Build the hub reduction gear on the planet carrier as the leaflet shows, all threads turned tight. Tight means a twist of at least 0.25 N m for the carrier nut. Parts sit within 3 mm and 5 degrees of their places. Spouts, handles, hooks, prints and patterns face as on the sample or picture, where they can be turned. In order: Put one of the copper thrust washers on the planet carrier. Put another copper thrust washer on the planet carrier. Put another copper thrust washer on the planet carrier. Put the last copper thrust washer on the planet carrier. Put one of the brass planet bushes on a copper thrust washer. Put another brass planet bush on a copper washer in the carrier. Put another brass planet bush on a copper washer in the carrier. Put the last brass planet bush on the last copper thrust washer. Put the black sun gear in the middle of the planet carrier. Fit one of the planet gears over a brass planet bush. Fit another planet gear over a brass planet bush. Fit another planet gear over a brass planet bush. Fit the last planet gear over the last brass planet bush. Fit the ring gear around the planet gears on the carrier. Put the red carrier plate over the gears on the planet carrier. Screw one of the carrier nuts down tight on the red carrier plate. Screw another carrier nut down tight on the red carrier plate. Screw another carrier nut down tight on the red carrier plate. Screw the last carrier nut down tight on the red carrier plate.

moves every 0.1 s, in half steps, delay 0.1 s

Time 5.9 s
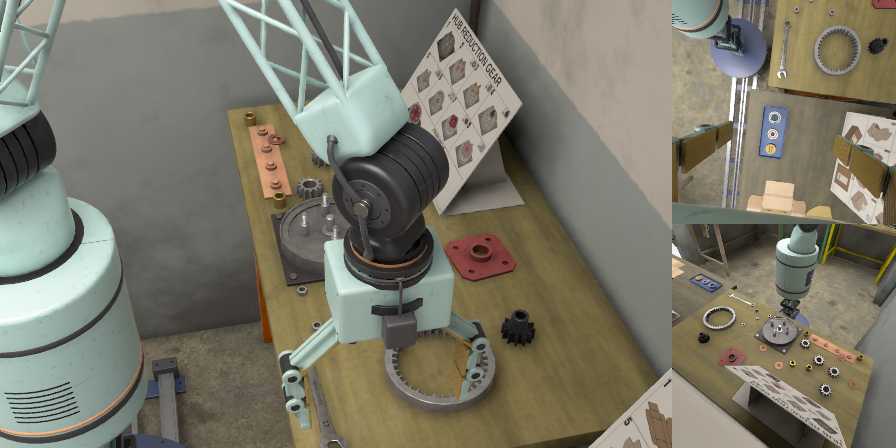C541 R512705409500600500598500521176e445534452

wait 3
R500498500e493506505
Re490510506
Re488512509
Re488514509
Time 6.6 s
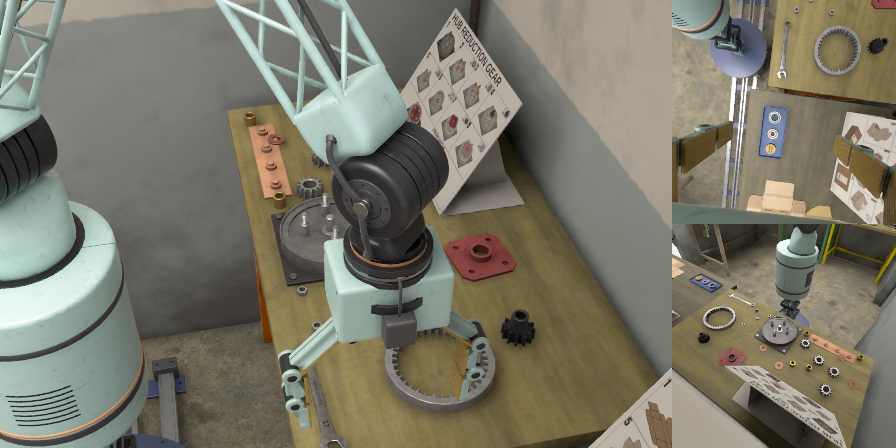C541 R512705409500600500598500521176e444535453

Re486518509
Re485520510
Re483522511
Re481524512
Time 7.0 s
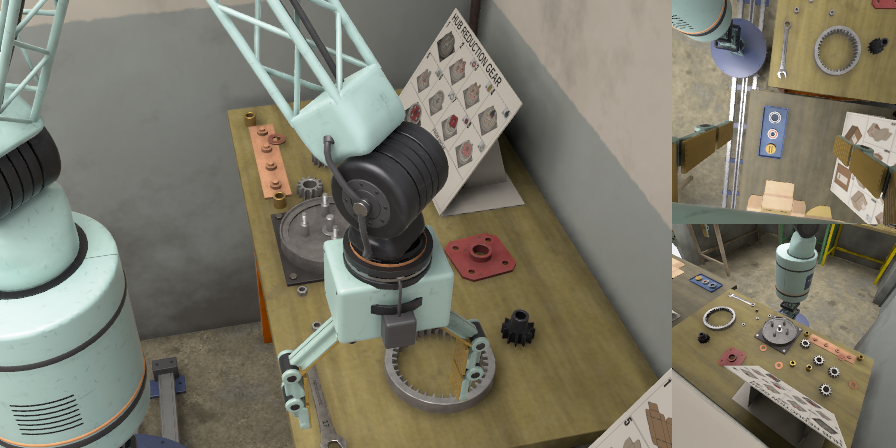C541 R512705409500600500598500521176e441539455

Re482526513
Re482528513
Re482528513
Re481528512
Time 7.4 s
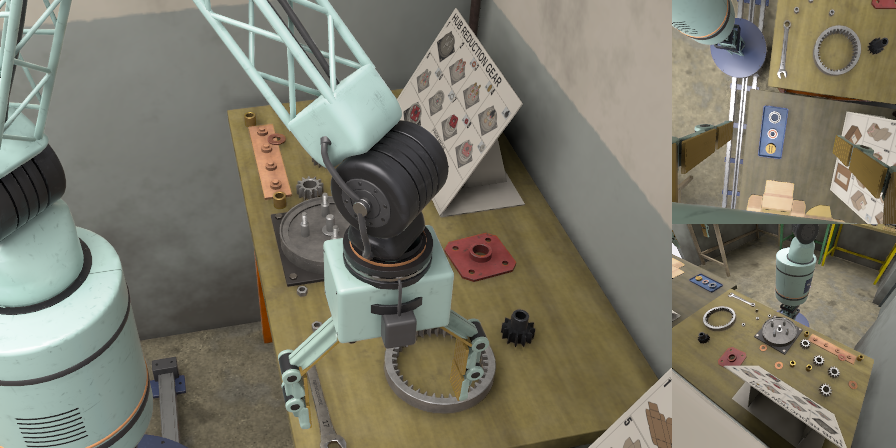C541 R512705409500600500598500521176e436544458

Re483530511
Re483530511
Re483530511
Re483530511
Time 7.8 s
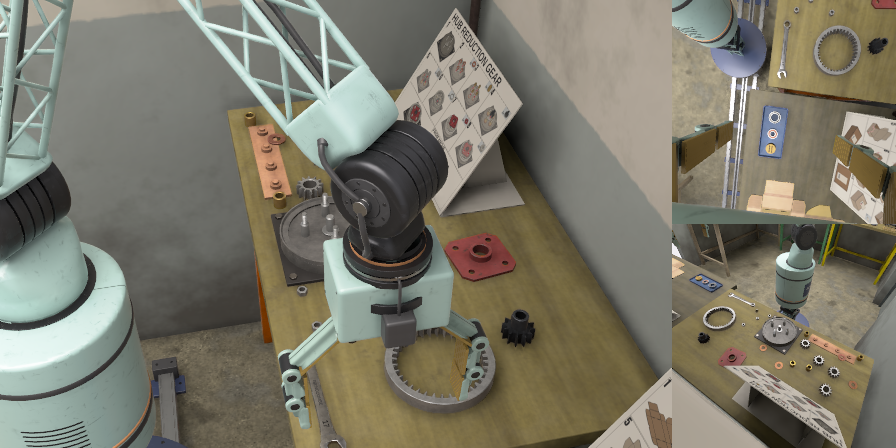C541 R512705409500600500598500521176e432550461

Re485532510
Re485532510
Re485532510
Re486532509
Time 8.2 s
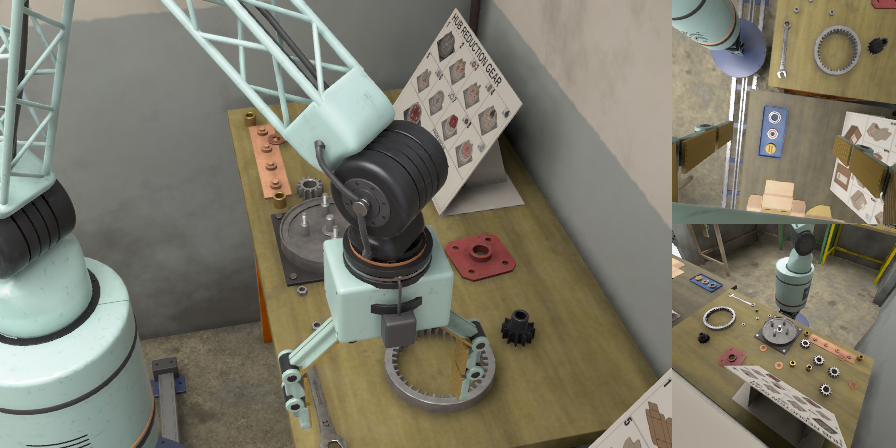C541 R512705409500600500598500521176e428557463

Re486534509
Re488532509
Re491524505
R500502500e495516504
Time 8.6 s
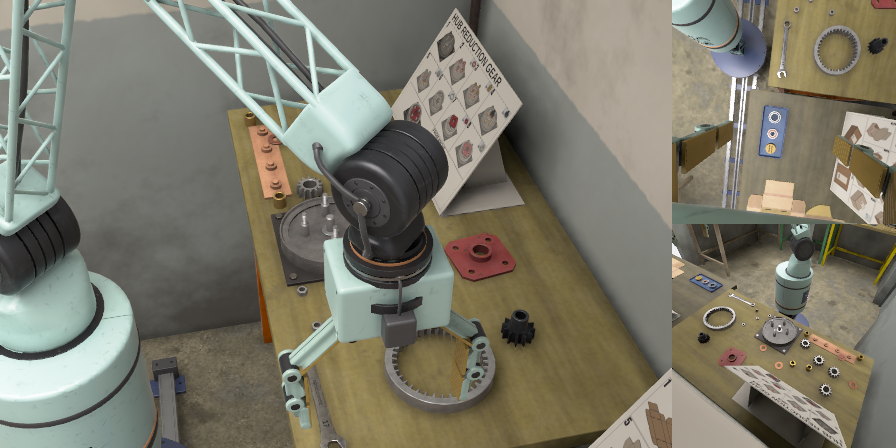C541 R512705409500600500598500521176e425564465

Re496514501
hold
hold
hold
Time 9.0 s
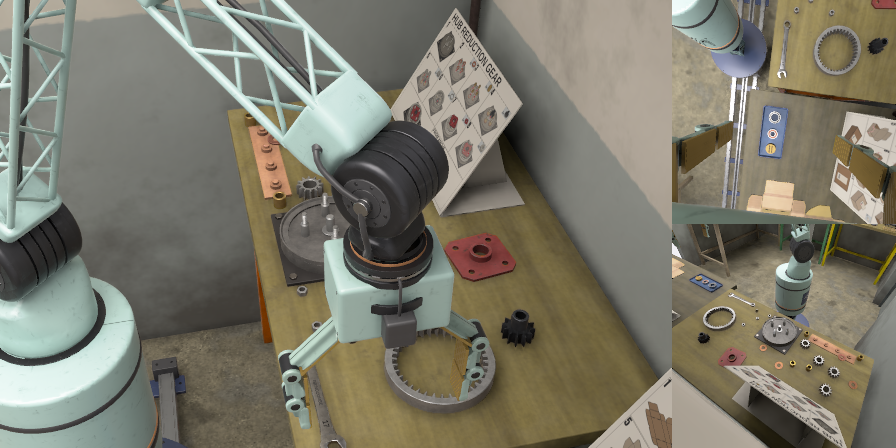C541 R512705409500600500598500521176e424567466

hold
hold
hold
R500504523
R500508551500502500500
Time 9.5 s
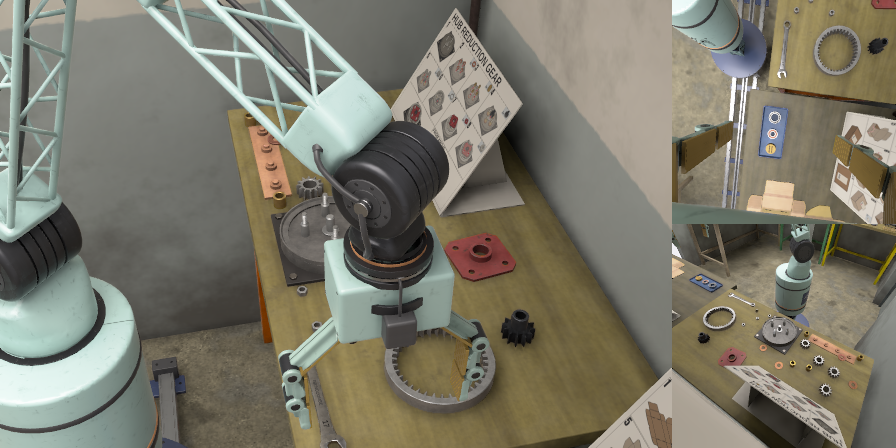C541 R512705409500600500598500520176e424567466

R499510580500506500500
R498514595500508500500
R498514606500508500500
R499514608502510499500
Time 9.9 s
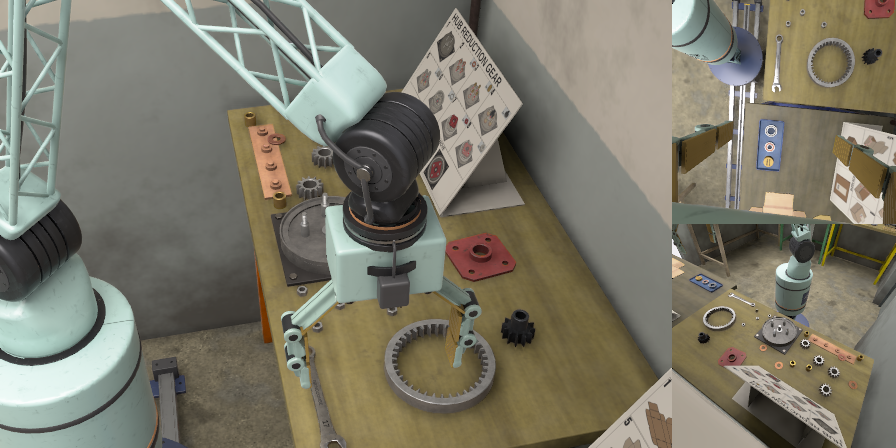C541 R512708427500600499599500516176e421565473

R499514608504514499500
R499514608504516500500
R499516608504518500500
R499514608504522500500
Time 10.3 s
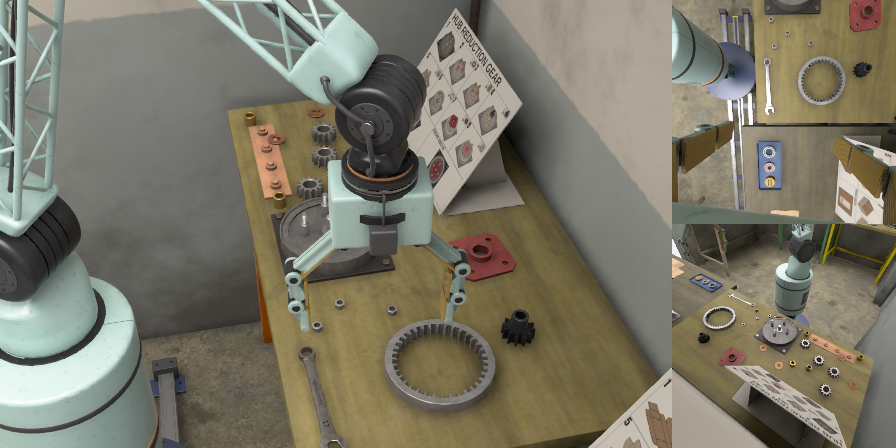C541 R511711451500600498600500505176e418563483

R499514608504524499500
R499516610506526500500
R497516610506528500500
R500516607506530500500
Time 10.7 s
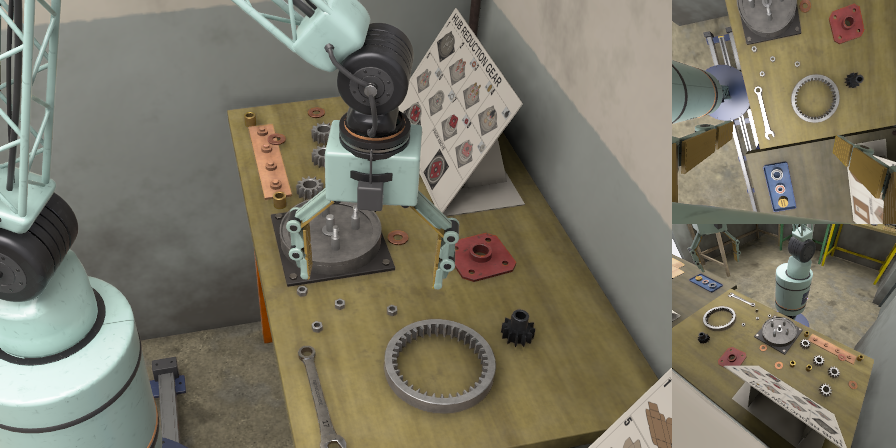C541 R511715475500600498599500485176e416562491

R499514608506532500500
R499514608506534500500
R499514610506536498500
R501514609506536498500
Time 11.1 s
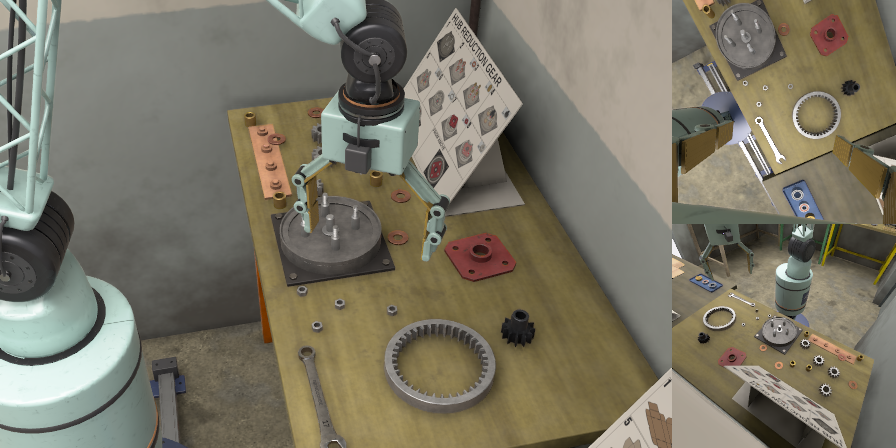C541 R510718499500600498592499461176e417562498

R499516608506536500500
R499516608507536502500
R499516610506536500500
R501516609506536500500
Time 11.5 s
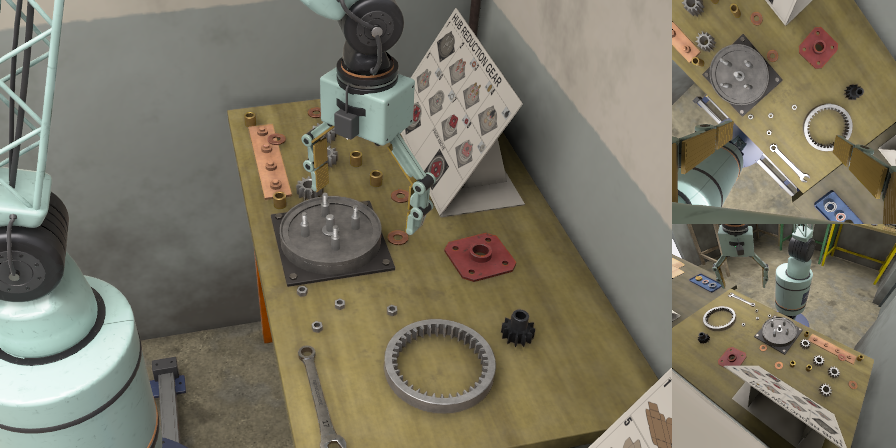C541 R510721522500600497577498436176e419562506

R499514610506534500500
R501514609506532500500
R499516610506528500500
R501516609506526500500
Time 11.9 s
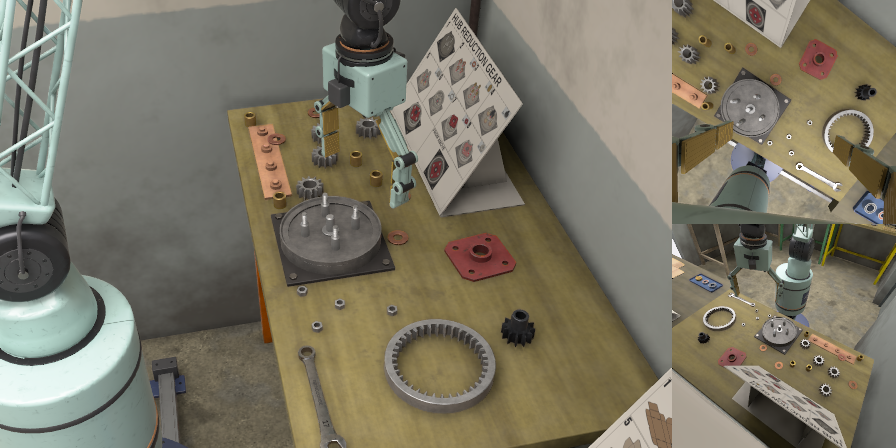C541 R510724546500600497558498419176e424564515

R501516609506524500500
R499516610506522500500
R499514610506520500500
R501516609506516500500
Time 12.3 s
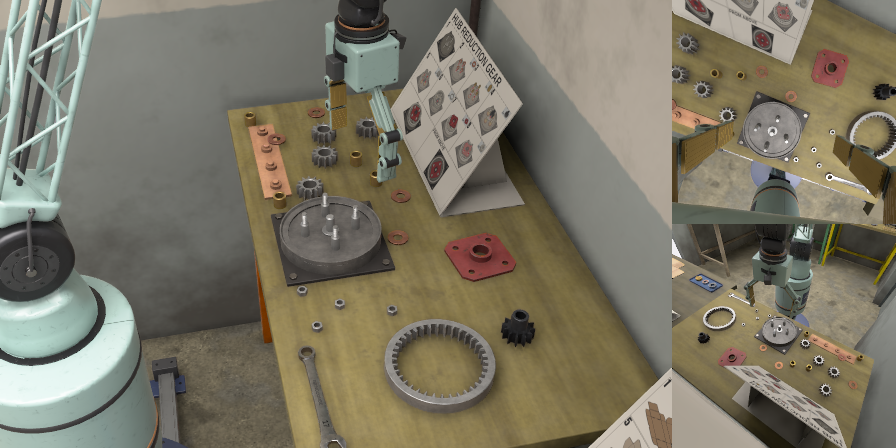C541 R509728570500600498542498409176e428568526

R501516609504514500500
R501516609504512500500
R499514603506510500500
R501514592506508500500
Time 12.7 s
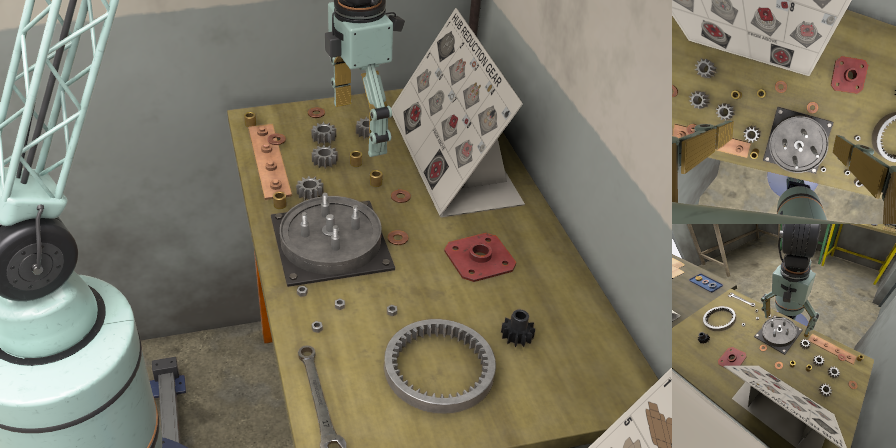C541 R509731594500600497532497405176e433573540

R501510570
R502508549504502500500
R500502523
hold
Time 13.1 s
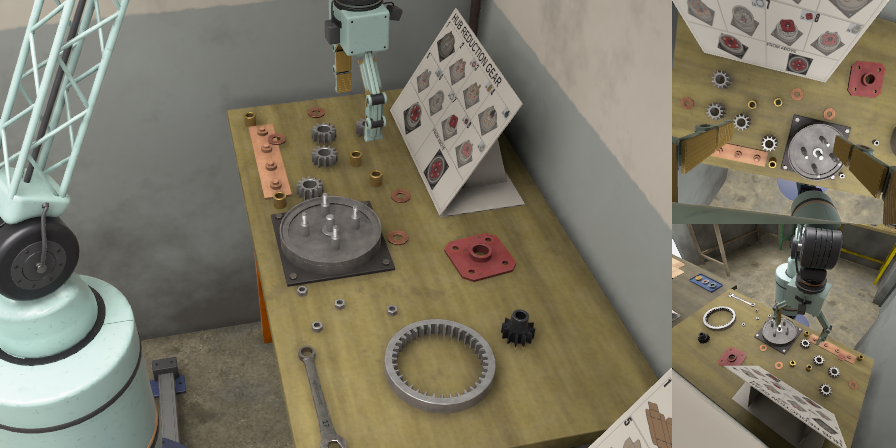C541 R508733607500600498529498404176e436577549

R502498499504500500500
R502500499
R503502497502500499460
R509508484502500499460
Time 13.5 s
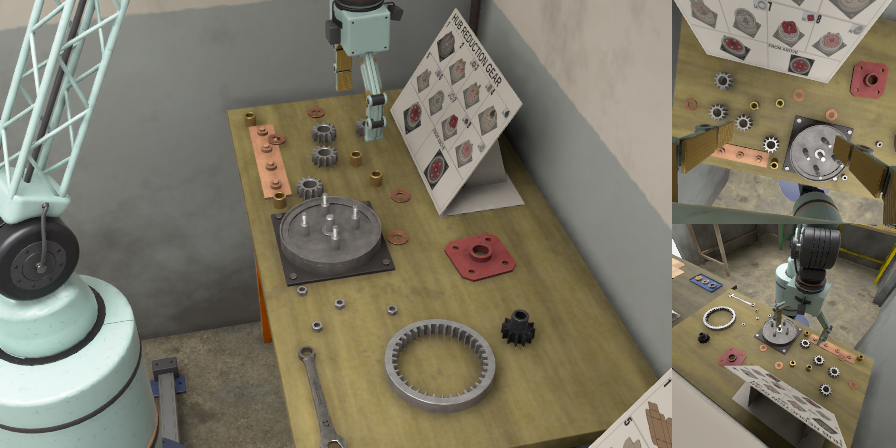C541 R509733607500600500529500404176e436577548

R517516466500502500460
R528526444500502500460
R537534430500504500460
R543536421500504500460
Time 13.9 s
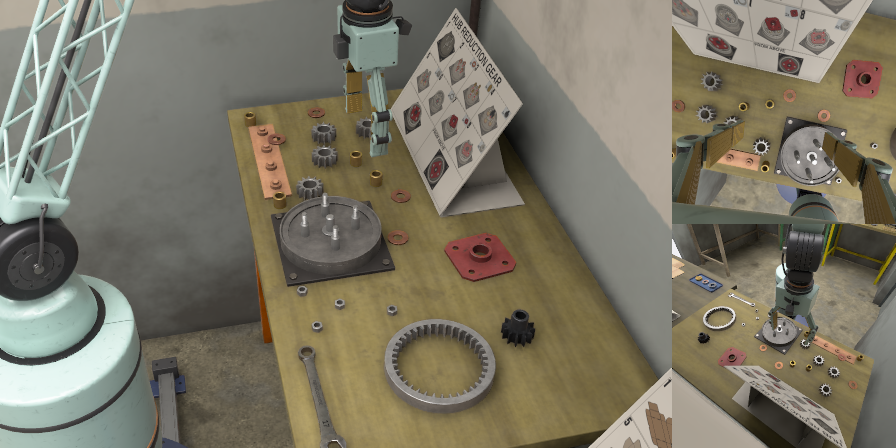C541 R514737598500600500528500404139e439577546

R540538420500506500460
R539538418497506499460
R543542421497506497460
R534554433497506499460
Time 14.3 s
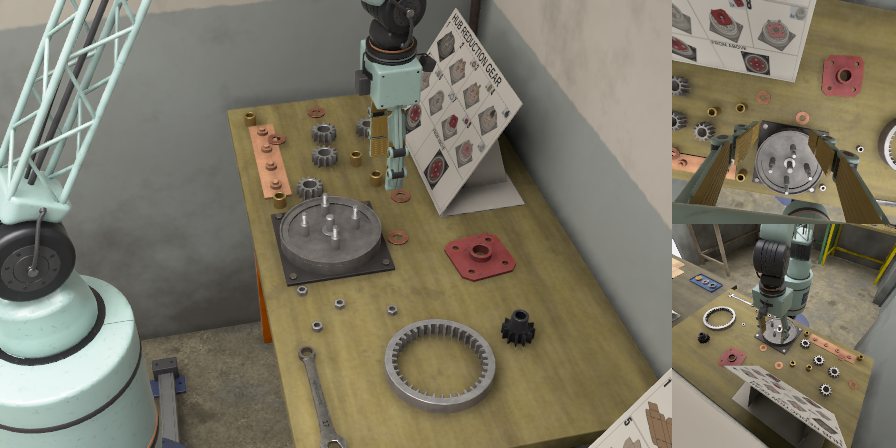C541 R523746581499600501524501403090e448579539

R527566447497504499468
R516576470497502497500
R506572489497502497500
R501558497
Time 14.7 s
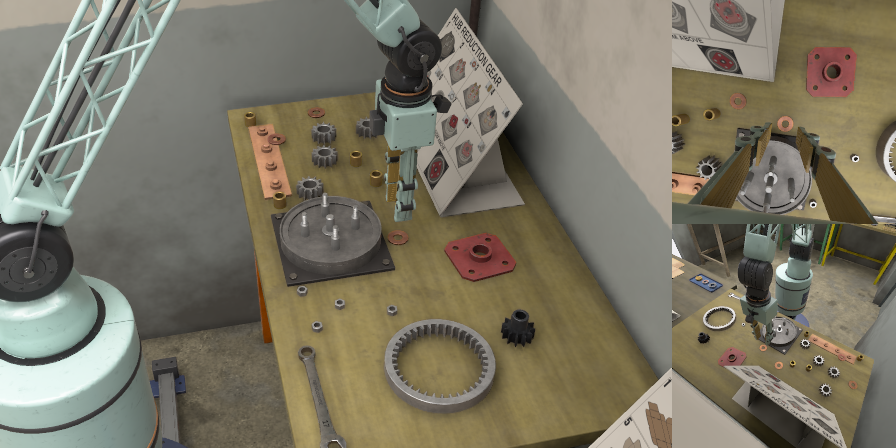C541 R528761571499600501521501402050e459585537

R500540500
R500518500
hold
hold
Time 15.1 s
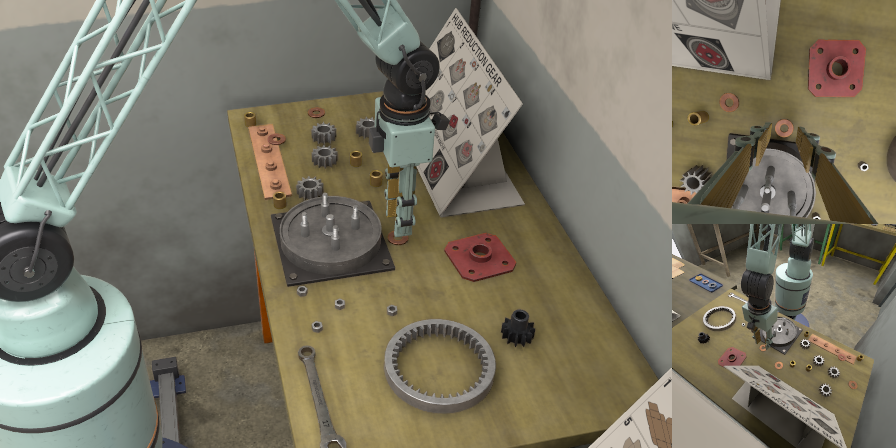C541 R528768571500600500521500402050e464589540

hold
R500516500
R500532500
R500538500
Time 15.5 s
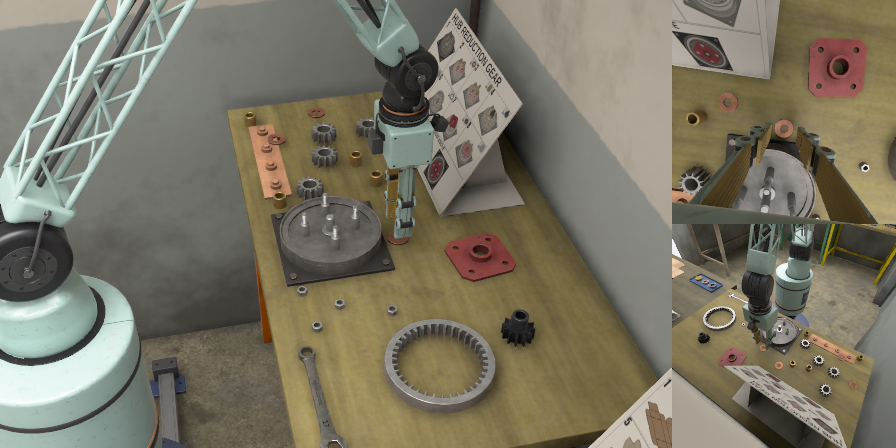C541 R528770571500600500521500402050e465590541

R497532499
R500524500
R500516500
R500506500
